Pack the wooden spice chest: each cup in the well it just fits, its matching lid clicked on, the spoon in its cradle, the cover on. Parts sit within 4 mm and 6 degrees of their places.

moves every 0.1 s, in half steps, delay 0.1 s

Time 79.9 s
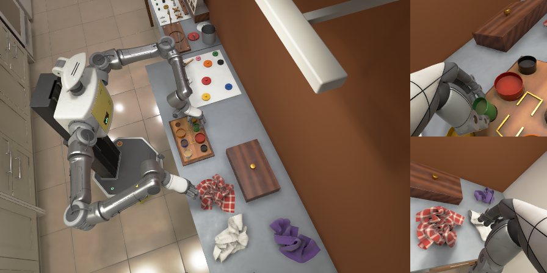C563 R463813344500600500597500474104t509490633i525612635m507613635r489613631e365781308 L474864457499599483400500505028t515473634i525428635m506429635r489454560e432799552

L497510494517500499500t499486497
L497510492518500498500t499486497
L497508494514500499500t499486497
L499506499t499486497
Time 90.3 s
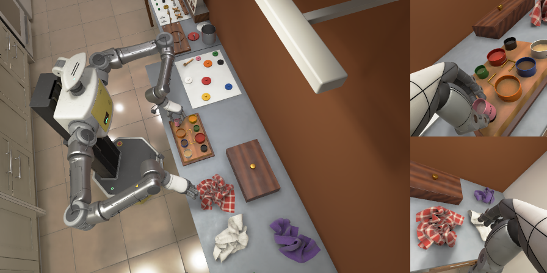C563 R463813344500600500597500474104t509490633i525612635m507613635r489613631e365781308 L444861464499599486400500505024t515471634i526432635m507431635r489454560e429798558

L497498503t501484496
L496498504t501484496
Lt501484496
Lt501484496
Lt501484496
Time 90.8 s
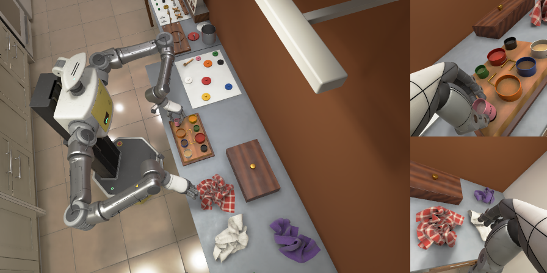C563 R463813344500600500597500474104t509490633i525612635m507613635r489613631e365781308 L444861465499599486400500505024t515471634i526432635m507431635r489454560e429798559

Lt501484496
L500502503t501484496
L501508501503502500500t501484496
L501512501506502500500t501484496
L501508501t501484496
L499504504t501484496
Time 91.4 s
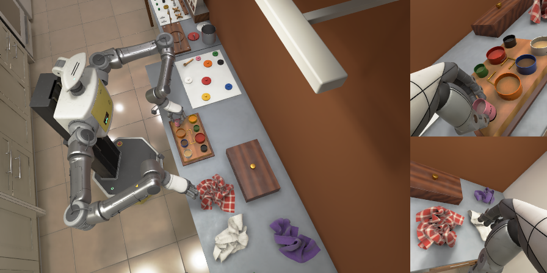C563 R463813344500600500597500474104t509490633i525612635m507613635r489613631e365781308 L445863465499599489400499506024t515471634i526432635m507431635r489454560e429799558

L497502506t501484496
L499502504504498498500t501484496
L499506499513500498500t501484496
L498510493517500499500t501484496i498507498
